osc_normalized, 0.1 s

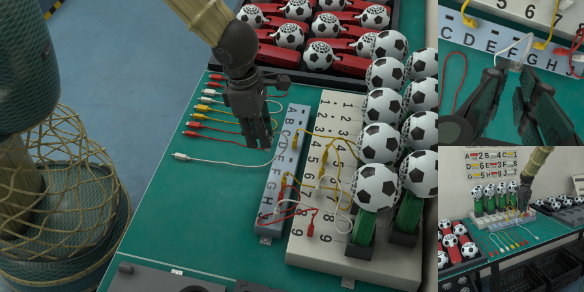R 786 -332 136, 21 -5 -98, -19 -98 1, 17. Camera 798 -1071 889, -9 68 -73, 100 8 -5

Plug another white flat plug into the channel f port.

[0.057, -0.021, -0.073, -0.030, -0.093, 0.002, 0.85]
